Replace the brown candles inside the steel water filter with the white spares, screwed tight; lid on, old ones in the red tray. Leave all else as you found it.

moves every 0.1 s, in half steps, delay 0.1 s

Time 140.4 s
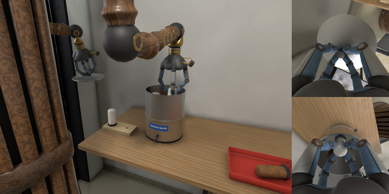C519 R535560461500600500401500516039t500471678i528500678m500530679r469500679e483500370 L397550545506595532560522423027t500524676i523500676m500477676r477500676e306464467

R499502494
R501498496500500500500
R501498498500500500500
hold
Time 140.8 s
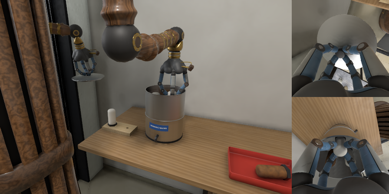C519 R534563460500600500401500516039t500471678i528500678m500530679r469500679e483500370 L396550545506594532560523423027t500524676i523500676m500477676r477500676e306464467

hold
Lm503536475r538500472
R501498498
hold
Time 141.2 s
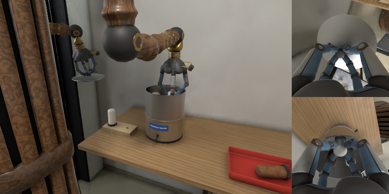C519 R534563461500600500401500516039t500471678i528500678m500530679r469500679e483500370 L397550545506595532560522423027t500524676i523500676m500477676r477500676e306464467

hold
hold
R501500496
R499502494
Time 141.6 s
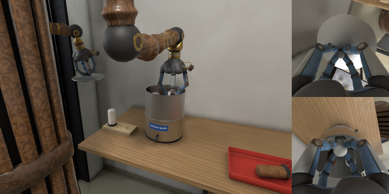C519 R534563461500600500401500516039t500471678i528500678m500530679r469500679e483500370 L396550545506595532560522423027t500524676i523500676m500477676r477500676e306464467

R499506494
R501506496
R501506496
R501506496
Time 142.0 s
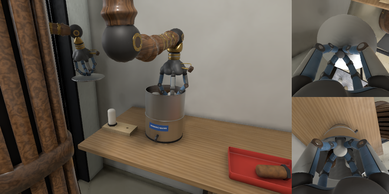C519 R534564460500600500401500516039t500471678i528500678m500530679r469500679e482500369 L396550545506595532560522423027t500524676i523500676m500477676r477500676e306464467

R501504496i461501475r543498472
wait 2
Rt500515492i479500488m499476488r523499488
R501498498t500499500i500500499m500499500r501500500
R501496498i501500500m500501500r499500500
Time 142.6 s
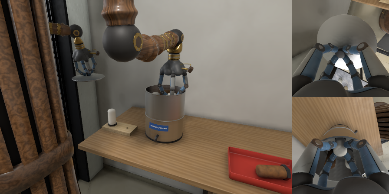C519 R534565460500600499401500516040t500470678i528500678m500530679r469500679e483500370 L396550545506595532560522423027t500524676i523500676m500477676r477500676e306464467

R501492498t500499500i501500500m500501500r499500500
R501484496t500499499i501500499m499501499r498500499
R501476496i501500498m499501499
R501472496r499500500
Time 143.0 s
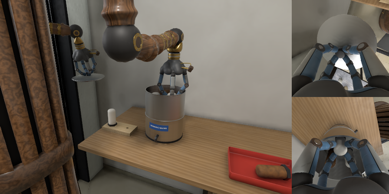C519 R534563460500600500401500516045t500468678i531500679m500533679r467500679e483500369 L397550545506595532560522423027t500524676i523500676m500477676r477500676e306464467

R499474497t500499500i502500500m500502500
R499484497t500499501i502500501
Rt500499501i502500501
Rt500499501
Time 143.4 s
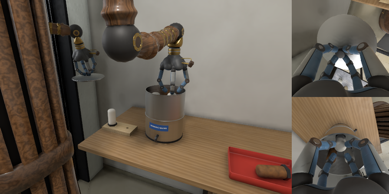C519 R534558460500600500401500516048t500467679i533500678m500534679r466500679e483500370 L396550545506595532560522423027t500524676i523500676m500477676r477500676e306464467

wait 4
R501500496
hold
hold
Rt500503500i498500500m500497500r503500500
R501498498500494500500t500509500i492500500m500491500r509500500
R501498498500464500500t500512500i489500500m500488500r512500500
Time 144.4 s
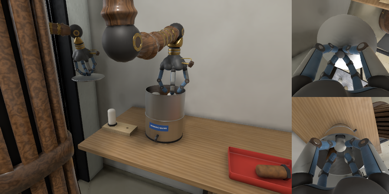C519 R534559460500600500401500516047t500467679i533500679m500534679r467500679e483500370 L396550545506595532560522423027t500524676i523500676m500477676r477500676e306464467

R501498498500432500500t500503498i496500498m500495498r505500498
R502500497500420500500t500513493i482500491m500481490r519500490
R502500497500418500500t500503500i496500500m500496500r503500500
R499498497500416500500t500500503i501500503m500501503
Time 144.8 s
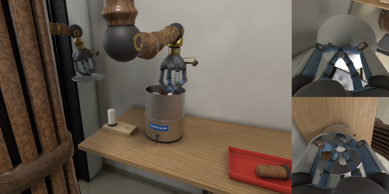C519 R534558460500600500404500473024t500478676i522500676m500522676r479500676e483500370 L396550545506595532560522423027t500524676i523500676m500477676r477500676e306464467

R499498497500422500500t500497504i504500505m500505505
R502498497500454500500t500507496i489500495m500489495r511500495
Rt500500499i499500500m501500500r499500500
Rt500498501m500502501r497500501
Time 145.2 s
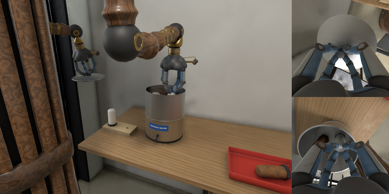C519 R534558460500600499431499428018t500481678i519500678m500519678r482500677e483500370 L396550545506595532560522423027t500524676i523500676m500477676r477500676e306464467

R501502496
R501512496
R501522498500506500500
R501516498500540500500
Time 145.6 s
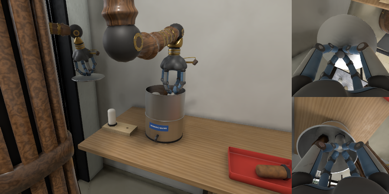C519 R534560460500600499430500428022t500479679i520500678m500521679r479500678e483500370 L396550545506595532560522423027t500524676i523500676m500477676r477500676e306464467

R501512496501576498500i501499501r500500501 Lr537499473
R501512496501590498500r500499501
R502512497500594500500
R502512497500594500500m499500500
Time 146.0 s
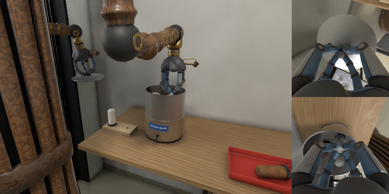C519 R534560460501600500405500468023t500479679i521499678m501521679r479501678e483500370 L396550545506594532560522423027t500524676i523500676m500477676r476500676e306464467

R501512496500594500500
R501512496500594500500m498500500r499498501
R501512496500594500500i501501501
R501512496500594500500r499497501
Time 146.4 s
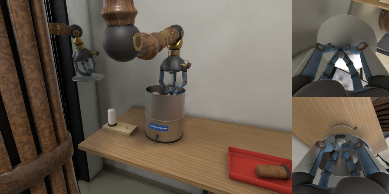C519 R534560460500600500408500538023t500479679i521500678m501521679r479501678e483500370 L396550545506594532560522423027t500524676i523500676m500477676r476500676e306464467

R501512496500594500500r499497501
R501512496500594500500
R502512497500594500500r500497501
R502512497500594500500
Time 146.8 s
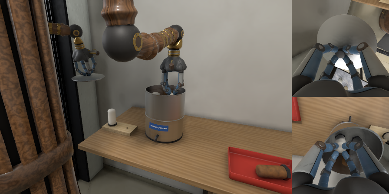C519 R534560460500600500464500593023t500479679i521500678m500522679r478500679e483500370 L396550545506594532560522423027t500524676i523500676m500477676r476500676e306464467

R501512496500594500500
R502512494500594500500
R501512496500594500500i502502502m501500500
R501512496500594500500
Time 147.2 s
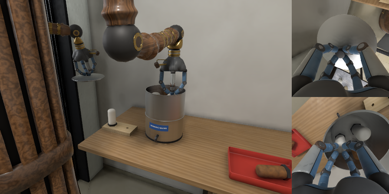C519 R534561460500600500535500594023t500479679i521499678m499522679r478500680e483500370 L396550545506594532560522423027t500524676i523500676m500477676r476500676e306464467

R501512496500594500500
R499512494500594500500r501499500
R499512494500594500500t500501499i500502501
R501510496500594500500
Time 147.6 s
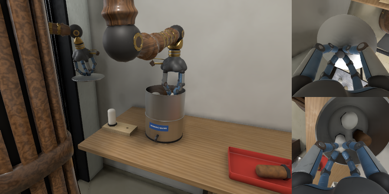C519 R534561460500600500588500548023t500479679i522500680m500522679r478500679e483500370 L396550545506594532560522423027t500524676i523500676m500477676r476500676e306464467

R501510496500594500500
R501512496500594500500r501499499
R501512496500594500500i499503500
R501512496500592500500r502500499
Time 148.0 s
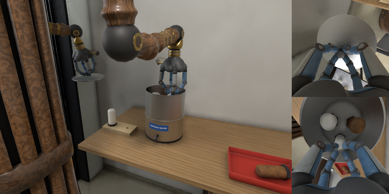C519 R534561460500600500599500486023t500479678i522499680m500522679r478499680e483500370 L396550545506594532560522423027t500524676i523500676m500477676r476500676e306464467

R501510496500592500500
R501510496500594500500
R501510496500594500500r503500499
R501510496500594500500t500500501i500502499
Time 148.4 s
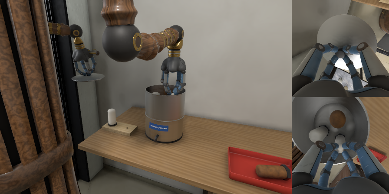C519 R534561460500600500559500419023t500479678i522500680m500522679r477500679e483500370 L396550545506594532560522423027t500524676i523500676m500477676r476500676e306464467

R501510496500594500500
R501510496500594500500i499502499m500499500r504500499
R501510496500592500500m499499500
R501510496500562500500
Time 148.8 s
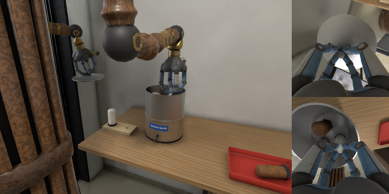C519 R534561460500600500491500400023t500479679i522501679m501522679r478500679e483500370 L396550545506594532560522423027t500524676i523500676m500477676r476500676e306464467

R501510496500524500500
Rr504500499
Ri498500500
Rm498499500
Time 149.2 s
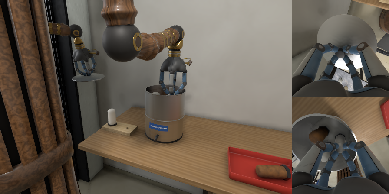C519 R534561460499600500472500404023t500479679i522501679m501522679r478500679e483500370 L396550545506594532560522423027t500524676i523500676m500477676r476500676e306464467

R501500496r505500498
R501490496498498499500t500499500i498499499
R501488498498468499500m500499500
R499492497500430500500i500499500m501500500r501500500
R501496496500412500500r498500501
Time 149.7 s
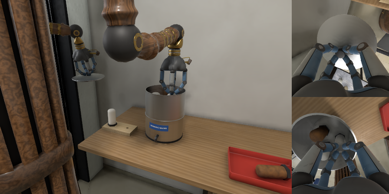C519 R534560460500600499483499402023t500478679i520501679m499521679r482500678e483500370 L397550545506595532560522423027t500524676i523500676m500477676r476500676e306464467

R499498497500408500500r497500501
R499500497502406501500t500501500
R502500497502408501500
R502500497500408500500r499500500
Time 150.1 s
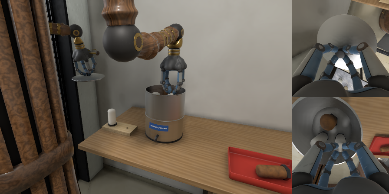C519 R534559460500600500558500419022t500479679i521500679m500521679r480500679e483500370 L396550545506594532560522423027t500524676i523500676m500477676r476500676e306464467

R502500497500408500500
R501500496500408500500
R499498497500408500500
R499498497500408500500
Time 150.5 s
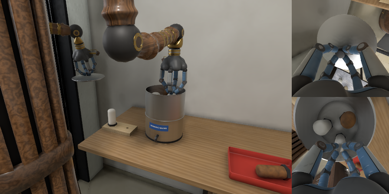C519 R534559460500600500597500477022t500479679i521500679m500521679r479500679e483500370 L397550545506595532560522423027t500524676i523500676m500477676r476500676e306464467

R501500498500408500500
R501500498500408500500
R501500496499408502500
R501500496499408502500
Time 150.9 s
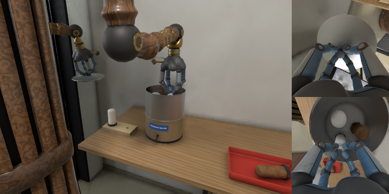C519 R534559460500600500588500547022t500479679i521500679m500521679r479500679e483500370 L396550545506595532560522423027t500524676i523500676m500477676r476500676e306464467

R502498497500408500500
R502498497500408500500
R499500497500408500500
R499500497500408500500
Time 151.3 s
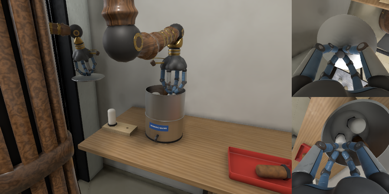C519 R534559460500600500544500590022t500479679i521500679m500521679r479500679e483500370 L397550545506595532560522423027t500524676i523500676m500477676r476500676e306464467

R499500497500408500500
R501498498500408500500
R502498497500408500500
R501500496500408500500
